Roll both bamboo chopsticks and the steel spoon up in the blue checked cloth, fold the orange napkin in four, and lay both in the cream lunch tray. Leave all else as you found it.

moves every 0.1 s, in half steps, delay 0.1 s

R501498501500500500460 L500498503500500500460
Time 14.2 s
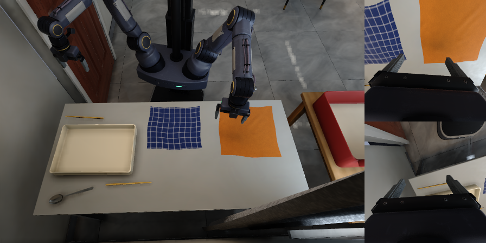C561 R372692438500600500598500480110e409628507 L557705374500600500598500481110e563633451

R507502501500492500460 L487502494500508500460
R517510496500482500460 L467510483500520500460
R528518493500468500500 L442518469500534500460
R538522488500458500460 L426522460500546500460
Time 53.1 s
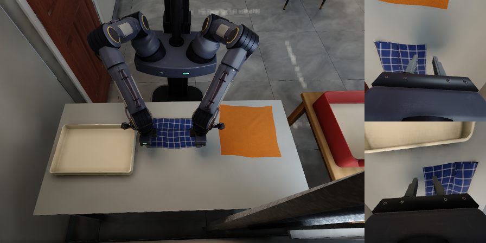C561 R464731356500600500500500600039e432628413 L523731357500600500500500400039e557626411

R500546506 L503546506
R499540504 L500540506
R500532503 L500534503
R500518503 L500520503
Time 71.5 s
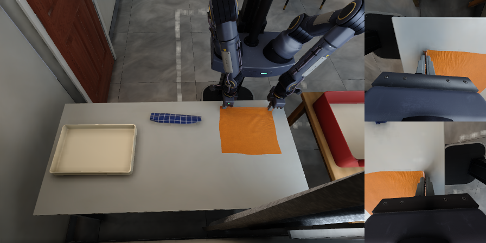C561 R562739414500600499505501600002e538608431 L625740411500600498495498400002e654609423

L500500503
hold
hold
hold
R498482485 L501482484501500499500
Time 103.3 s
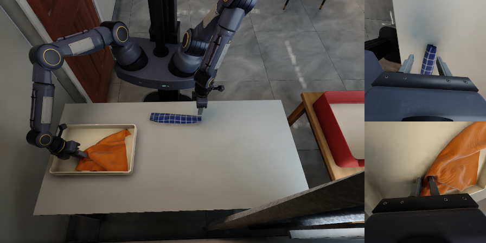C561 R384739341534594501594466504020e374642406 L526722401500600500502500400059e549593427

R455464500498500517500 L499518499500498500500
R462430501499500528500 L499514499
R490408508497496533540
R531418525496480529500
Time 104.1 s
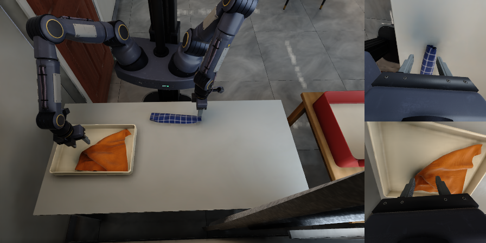C561 R391721351507600502595493530059e385617413 L526725400500600500503500400059e549595423

R596504570499448501500
R594504569499450501500
R597504569499448501500
R593504567499450501500
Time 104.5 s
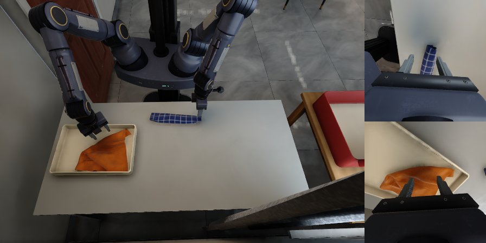C561 R411722365504600503578495562060e391610417 L526725400500600500503500400059e549595423

R596504570499448501500
R594504569499448501500
R594504569499448501500
R594504569497448500500
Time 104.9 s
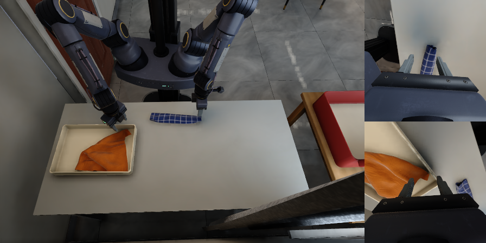C561 R430723378501600503550497587060e398605418 L526725400500600500503500400059e549595423

R596504570497448500500
R593504567497450500500
R588504563497454500500e549500490
R574504556499460499500e543502491
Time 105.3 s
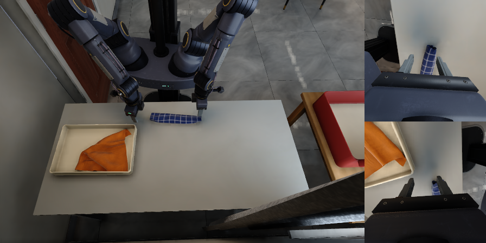C561 R450724392500600501515499599060e409603417 L526725400500600500503500400059e549595423

R553504543499470499500e535502494
R528500523500484500500
R509500508500494500500
hold
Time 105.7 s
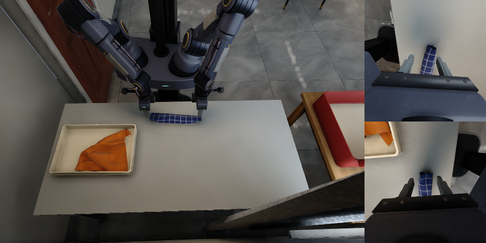C561 R460725399500600500497500600060e417603416 L526725400500600500503500400059e549595423

hold
R499498501
hold
B501496495
B505484482
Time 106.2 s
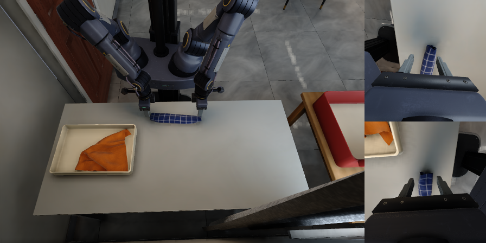C561 R460725398500600500497500600060e417603416 L526725400500600500503500400059e549595423

B509469464
B511458452
B511454449
B510462458
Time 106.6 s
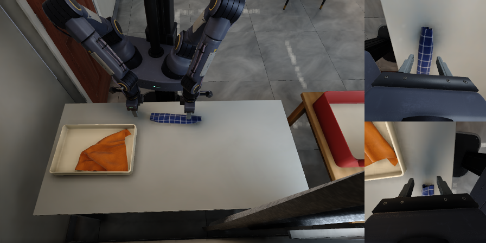C561 R441725398500600500506500600060e400603420 L507725394499600500494500400059e532595415

L504500504 B506478474
hold
hold
hold
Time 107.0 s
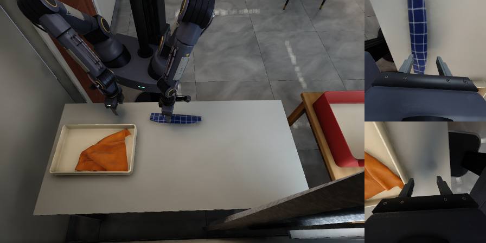C561 R423725400500600500514500599060e384603425 L488725391500600500486500401059e515595409

hold
R496500502
hold
hold
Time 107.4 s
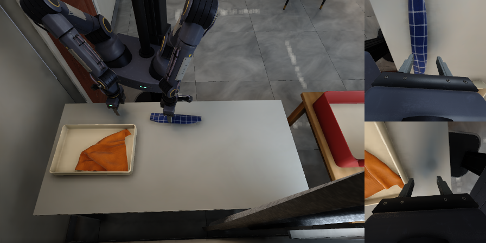C561 R424725400500600500514500599060e385603425 L489725391500600500486500401059e516595409

hold
R500498497500512500480 L483498482500512500478
R498496490500526500500 L464498459500526500500
R499494483500542500500 L444498436500540500500
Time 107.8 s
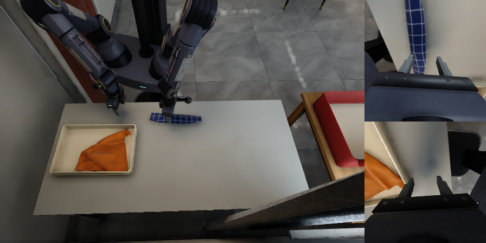C561 R424725400500600500519500598060e385603425 L487725389500600500481500402059e516595409

R500492479500550500500 L434498424500546500500
R500492479500554500500 L426496417500550500500
R499492477500554500500 L425496416499552501500
R499492477500554500500 L426496415497554500500
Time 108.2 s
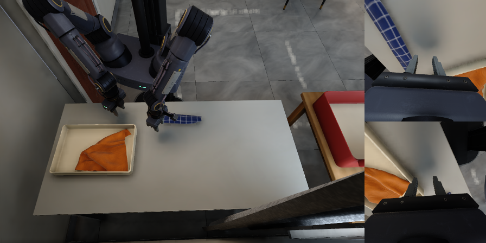C561 R424723395500600500553500585040e387602425 L473725372500600501449501414037e512601398

R500492479500554500500 L428498416497552500500
R500492479500554500500 L426498415499552501500
R500492479499554501500 L428496416500552500500
R499492477497554500500 L426496415500554500500
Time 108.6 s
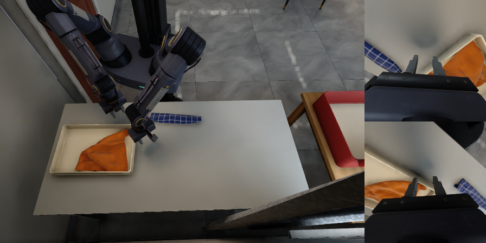C561 R424722390500600500581500558040e390602425 L458724355500600501421500439037e507610387

R499492477499554499500 L425496416497552500500
R499492477500554500500 L428498416497552500500
R500492479500550500500 L432496423499548501500
R501494484500542500500 L444498436499540501500
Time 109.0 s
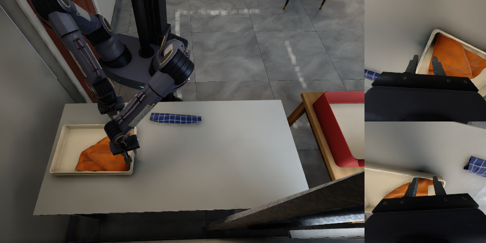C561 R424720385500600500597500523040e394601426 L443724337501600501404501472037e498622376

R501494490500532500500 L458496451499530501500
R500496494500516500500 L477498474497518500500
hold
L499498501
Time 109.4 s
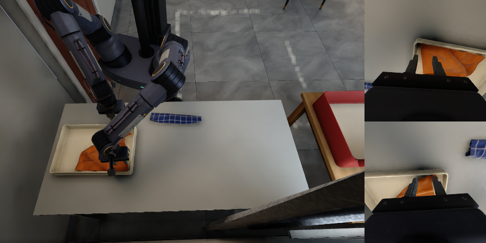C561 R424720382500600500600500504040e396601426 L435724329500600500400500491037e491631372

hold
L500500503500500500495
L500518506500500494500
L502538510502500489500
L503552511502500486500
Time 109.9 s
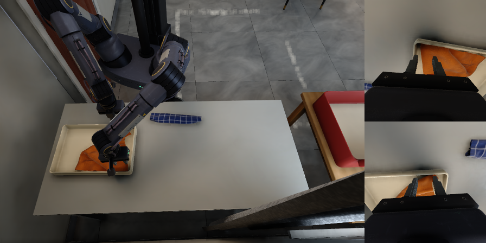C561 R424720383500600500600500505040e396601425 L435725329501600500400501491035e490631372

L505554512502498486500
L502548510501500490500
L497540506500500494500
L499534501
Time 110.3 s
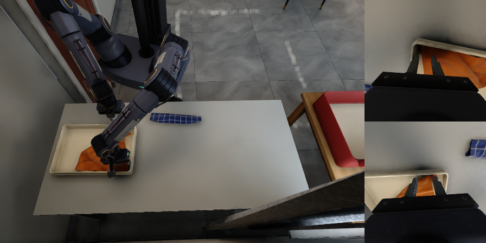C561 R424720383500600500600500505040e396601425 L436736331511599502401511491032e484637370

L497528500
L499516501
hold
hold
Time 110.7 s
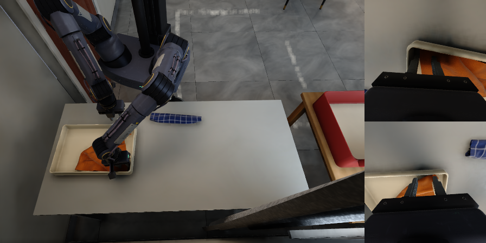C561 R424720383500600500600500505040e396601425 L435741331511599501401511491032e482640369

R499500501 L502506504500500506497
L502504504499500510490
L500504503499500510490
L500504503500500508490
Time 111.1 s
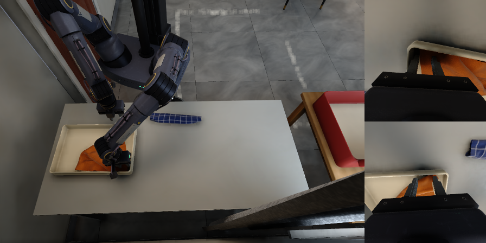C561 R424720383500600500600500505040e396601425 L435741331507600501401507490029e485640369

L500502503499500507500
L500502503499500507490
L500502503
L500502503500500503500
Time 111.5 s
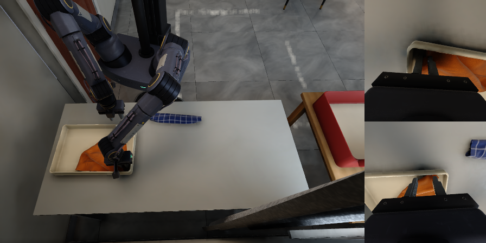C561 R424720383500600500600500505040e396601425 L435742331501600500400501491013e488639368

hold
L500502503500500500494
L499502501500500500494
hold
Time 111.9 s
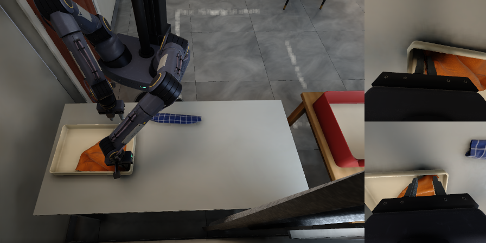C561 R424720383500600500600500505040e396601425 L435742331500600500400500491006e488639368

hold
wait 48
L499492504
L496474504
L494468503
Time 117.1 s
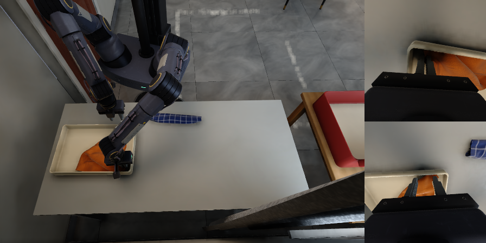C561 R424720383500600500600500505040e396601425 L435741331500600500400500491004e488639368

L496476502500500500495
hold
L499498501
hold
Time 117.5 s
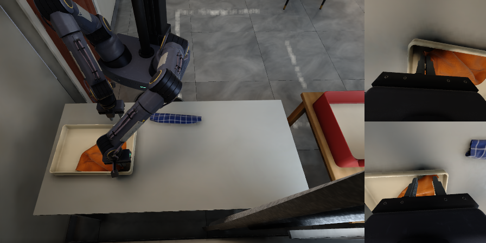C561 R424720383500600500600500505040e396601425 L434737331500600500400500491002e489637369

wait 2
L493480499
L487458496
L480440493
L480436490
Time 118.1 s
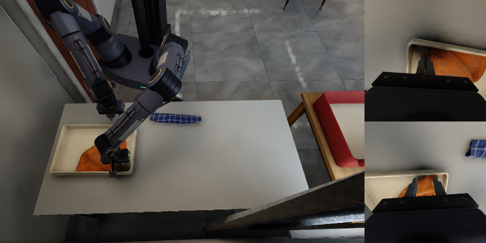C561 R424720383500600500600500505040e396601425 L433733330500600500400500491002e488635370

L479434487
L481438488e493492505
L484442485
L483442482
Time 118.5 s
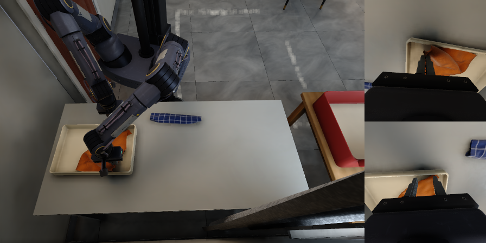C561 R424720383500600500600500505040e396601425 L429721328500600500400500491002e486632372

L482444481
L483446482
L485450484
L487458488
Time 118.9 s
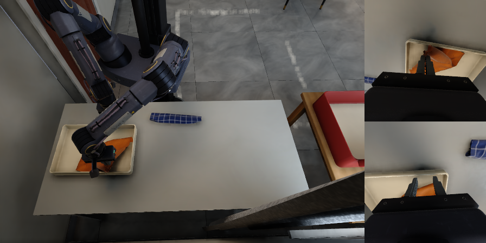C561 R424720383500600500600500505040e396601425 L425709324500600500400500491002e483630373

L493476493
hold
hold
hold
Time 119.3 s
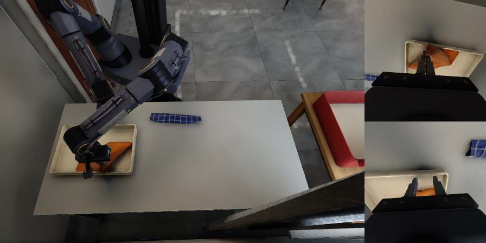C561 R424720383500600500600500505040e396601425 L423704322500600500400500491002e481630373

hold
hold
hold
L503498503
